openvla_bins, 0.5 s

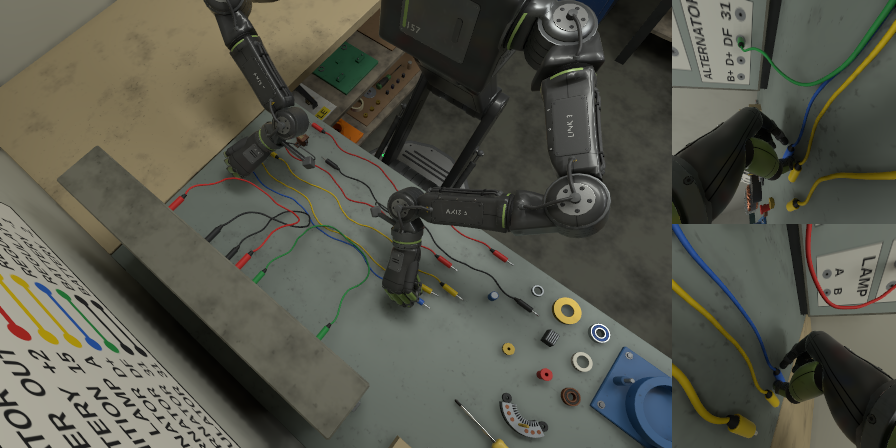R -250 -155 1054, -47 -8 88, -63 72 -28, 9, tips 13 30 125, 15 64 125, 6 43 74, -10 40 66, -21 39 60. L 171 163 906, 52 66 54, 64 -72 27, 10, tips 14 -29 124, 15 -64 125, 7 -44 74, -10 -40 67, -21 -39 59. Base. Camera 922, -5 -37 -93

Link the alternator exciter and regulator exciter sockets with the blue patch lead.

128 128 128 128 128 128 0 127 135 128 128 123 128 128 128 128 128 128 128 128 128 128 128 128 128 128 128 128 0 127 122 128 129 135 128 128 128 128 128 128 128 128 128 128 128 128 128
